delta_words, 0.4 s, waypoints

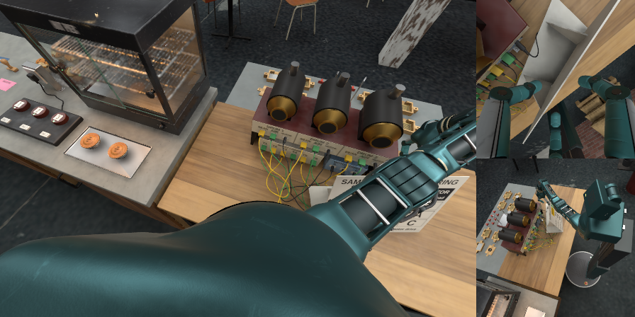R 529 545 279, 0 97 -25, -2 -25 -97, 74, tips 0 -35 152, 44 25 153, -43 25 152. Base. Head 19 60. Camera 852, 0 87 50, 100 0 0

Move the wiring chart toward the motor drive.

R left 11 up 40 near 27 tipaway 0 close 1t500500500i500500499m499501500 B500500500
